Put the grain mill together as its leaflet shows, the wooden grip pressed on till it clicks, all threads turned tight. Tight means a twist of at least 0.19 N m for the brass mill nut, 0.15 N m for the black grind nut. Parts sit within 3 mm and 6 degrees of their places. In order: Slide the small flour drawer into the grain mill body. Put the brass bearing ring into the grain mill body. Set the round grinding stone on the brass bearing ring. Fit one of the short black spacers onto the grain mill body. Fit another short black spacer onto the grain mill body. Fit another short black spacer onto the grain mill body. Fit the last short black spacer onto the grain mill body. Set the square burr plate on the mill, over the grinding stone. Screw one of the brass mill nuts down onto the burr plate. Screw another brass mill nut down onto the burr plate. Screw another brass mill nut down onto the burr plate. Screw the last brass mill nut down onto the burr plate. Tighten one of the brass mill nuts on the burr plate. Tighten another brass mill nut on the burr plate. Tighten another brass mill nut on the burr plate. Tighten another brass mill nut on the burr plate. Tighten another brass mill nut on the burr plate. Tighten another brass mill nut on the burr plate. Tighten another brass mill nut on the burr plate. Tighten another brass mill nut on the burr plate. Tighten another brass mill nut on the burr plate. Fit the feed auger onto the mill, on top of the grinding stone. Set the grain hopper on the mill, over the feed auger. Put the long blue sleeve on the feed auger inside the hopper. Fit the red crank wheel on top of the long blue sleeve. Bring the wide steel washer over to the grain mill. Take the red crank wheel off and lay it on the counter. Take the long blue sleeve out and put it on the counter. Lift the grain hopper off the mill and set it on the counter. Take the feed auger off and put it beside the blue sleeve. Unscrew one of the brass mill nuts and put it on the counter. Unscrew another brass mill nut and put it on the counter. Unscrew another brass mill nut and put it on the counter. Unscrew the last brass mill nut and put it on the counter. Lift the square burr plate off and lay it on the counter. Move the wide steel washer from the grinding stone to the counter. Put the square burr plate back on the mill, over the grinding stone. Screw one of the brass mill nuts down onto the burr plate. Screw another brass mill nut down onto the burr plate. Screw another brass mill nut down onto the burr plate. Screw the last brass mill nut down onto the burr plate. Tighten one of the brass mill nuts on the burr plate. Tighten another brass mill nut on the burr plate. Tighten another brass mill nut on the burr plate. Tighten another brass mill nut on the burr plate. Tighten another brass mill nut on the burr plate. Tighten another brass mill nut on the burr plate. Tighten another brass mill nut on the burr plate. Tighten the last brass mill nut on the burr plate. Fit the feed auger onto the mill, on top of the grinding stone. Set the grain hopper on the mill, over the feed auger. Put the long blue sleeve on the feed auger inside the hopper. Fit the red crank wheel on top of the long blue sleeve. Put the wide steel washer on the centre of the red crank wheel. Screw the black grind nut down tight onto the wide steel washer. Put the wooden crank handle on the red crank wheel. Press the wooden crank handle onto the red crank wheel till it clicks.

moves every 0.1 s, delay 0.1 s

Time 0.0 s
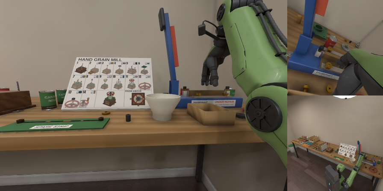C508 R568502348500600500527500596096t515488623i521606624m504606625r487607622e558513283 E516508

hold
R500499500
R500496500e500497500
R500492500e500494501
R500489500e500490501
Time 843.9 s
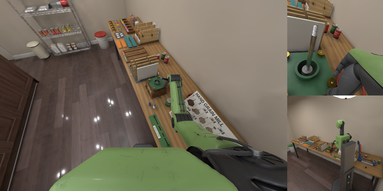C558 R550668385481598508537500593019t515523625i515571625m506544574r490541566e552621284 E500558

R501504499504510508500
R501504499503509507500
R501502499502505504500
hold
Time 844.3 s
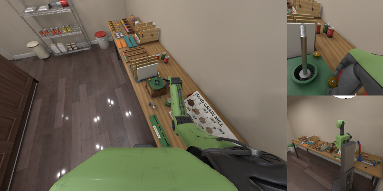C558 R550669385472595516549500587019t515523625i515571625m506544574r490541566e552623281 E500558

hold
R500500500500500500500
Rt500506500i500496500
Rt500507500i500495500
R500500500i500495500
Rt500505500i500495500
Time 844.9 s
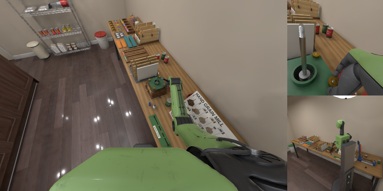C558 R550669384472595516550500587014t515527625i515568626m506544574r490541566e552623281 E500558

Rt500505500i500495500
Rt500499500i500497500
Rt501512496i501488496m500500499r500500499
Rt503525490i504476490m500500497r500500497
R500500500500499499500t504534485i506468485
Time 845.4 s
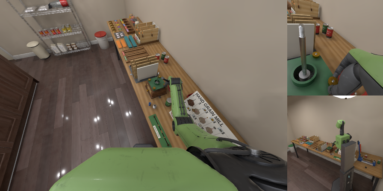C558 R550669384472595516550500587008t515531624i515563625m506544573r490541565e552623281 E500558

R499499501498494495500i506470486m500500497r500500497
R498499502496489491500i506470486m500500497r500500497
R498499502495486490500m500500497
R498499502495485489500m500500497r500500497
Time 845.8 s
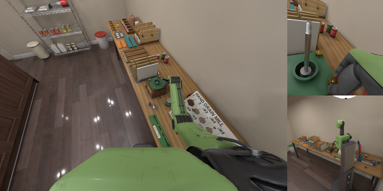C558 R550669385478597510540500592007t516531624i515563625m507544569r490541562e552622283 E500558

R497499502496485489500
R497499501497485489500m500500497r500501497
R496499501498484490500
R496499501498484489500t498532486i506469486m500500497r500501498
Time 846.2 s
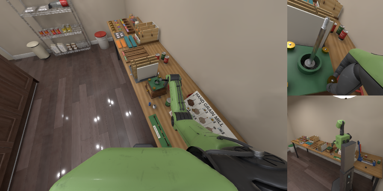C558 R550669385495600501516500599007t520532624i515563625m507544566r490541558e551620286 E500558

R496499501499484489500
R495500501499484490500t495532485i506469485m500501498r500501498
R495500500500484490500
R495500500501484489500
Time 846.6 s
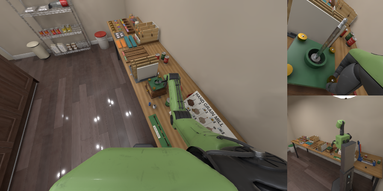C558 R550669385508600500496500600007t521532624i515563625m507545563r490542556e550619288 E500558

R496500499502484489500t494532486
R496500499502484489500
R497501499502485489500
R498501499503485489500
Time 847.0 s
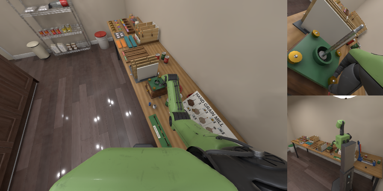C558 R550669385523597507474500596007t514531624i516563625m507545563r490543556e549620286 E500558

R498501498504485489500t503533486
R499500498504486489500
R500500499503491493500
Rt506533485
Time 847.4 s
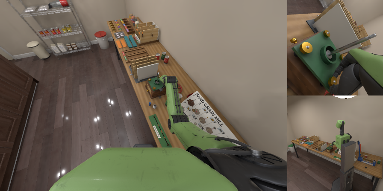C558 R549669385535592518455500589007t511531624i516562625m507545563r490543556e547622283 E500558

hold
hold
hold
hold
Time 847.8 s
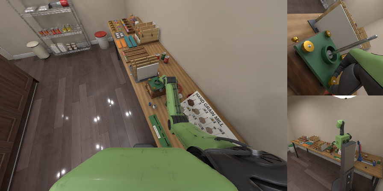C558 R549669385536591519454500589007t512531624i516562625m507545563r490543556e547623282 E500558

hold
R502499499
Rt507533485i505470486
hold
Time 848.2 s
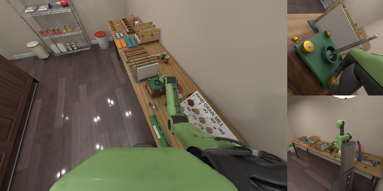C558 R549669384536591519454500589007t512531624i516563625m507545563r490543556e547623282 E500558

hold
hold
R501499500
Rt503517494i502484494
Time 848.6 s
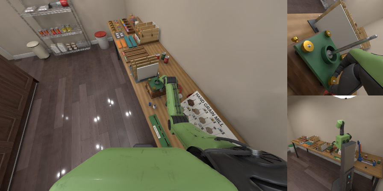C558 R549669384536591519454500589007t513531624i516563625m507545563r490543556e547623282 E500558

Rt499500500i500500501
Rt500499500i500501500
Rt500498500i501502500
Rt500497499i500503499
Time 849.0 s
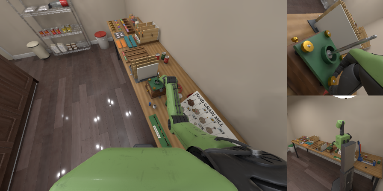C558 R549669385536591519454500589011t513529624i516565626m507545563r490543556e547623283 E500558

Rt501493500i500506500m500499503r500499503
Rt501494500i499506500m500499506r500499505
R500500499500500500500t501497500i499502500m500498507r500499505
R500500500499503503500t501500500m499500506r500499506
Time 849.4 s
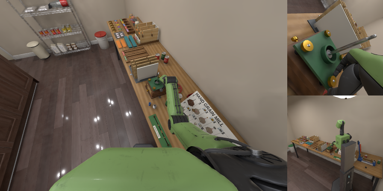C558 R550669385536591519454500589019t514523624i516571625m507544567r490542559e547623283 E500558

R501500501497509507500m499500505r500499505
R502499502495513510500m500500502r500499504
R502499501495515511500m500500502
R502499502497515511500r500500501
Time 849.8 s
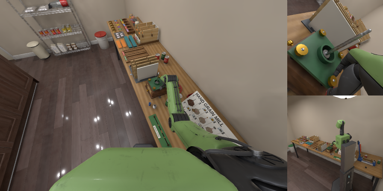C558 R550669385528595510466500594018t514524624i515571625m506543573r490540565e548621285 E500558

R501500501497515511500
R501499501498515511500m500500501
R502499500499516511500
R503500500499516511500
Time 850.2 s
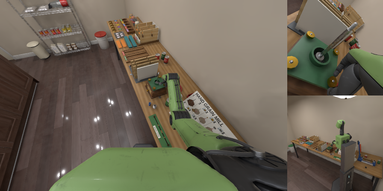C558 R550669385514599502488500599018t514524624i515570625m506543574r490540566e549620287 E500558

R503500500500515510500
R502500500501515510500
R502500499501516511500
R502500499501516511500
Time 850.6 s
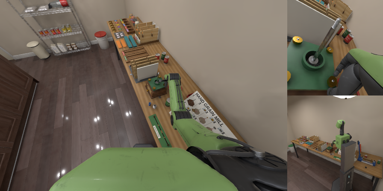C558 R550669385498600500511500599018t514524624i515570625m506543574r490540566e550620287 E500558

R502500499502515510500
R502500499503515510500
R502500499504515511500
R502500499505515511500
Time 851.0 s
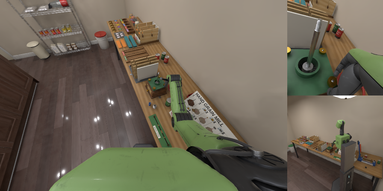C558 R551669385483598505533500594018t514524624i515570625m506543574r490540566e551621285 E500558

R502500499505514511500
R501500499504511508500
hold
R500500500501501501500
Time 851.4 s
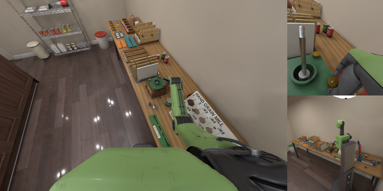C558 R551669385472595516550500587018t514524624i515570625m506543574r490540566e552623281 E500558

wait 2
R500500500500500500500
Rt501503500i500497500
Rt501504500i500496500
Ri500496500
Rt500503500i500496500
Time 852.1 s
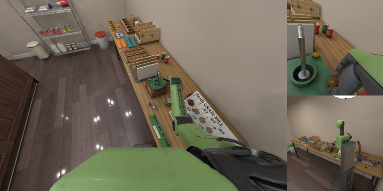C558 R551669385472595516550500587015t515526624i515568625m506543574r490540566e553623281 E500558

Rt500503500i500496500
Rt500499500i500496500
Ri500495500
Rt501511497i501490497m500500499r500500499
Rt502522493i503480492m500500497r500500497
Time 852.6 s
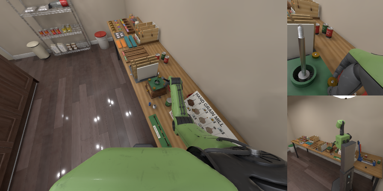C558 R551669385472595516550500587012t515527624i515564626m506543574r490540566e552623281 E500558

Rt503530489i505473487
R499500499500499499500t503525491i505477490m500500497r500500497
R499499500498494495500t502516496i503485495m500500497r500500497
R498499501496489491500t502513497i499487496m500500497
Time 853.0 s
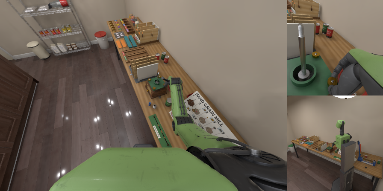C558 R551669385474596514547500588007t514530623i522562625m506543570r490540562e552623282 E500558

R497499502495486490500t503516496i496484494m500500497r500500497
R498500501495485489500t504518494i500481493m500500497
R499500500496485489500t505521493i502480492m500500497r500501497
R499500500497485489500i503479492m500500497
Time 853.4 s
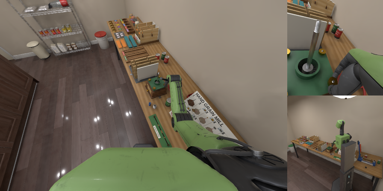C558 R550669385486599505530500596008t515530624i516562625m506543567r490540559e552621285 E500558

R498500500498485489500t503521492r500501498
R497500500498485490500t501525491i503476490m500501498r500501499
R497500500498484490500t500525490i502475489
R497501500499484489500i503474488m500501499r499501499
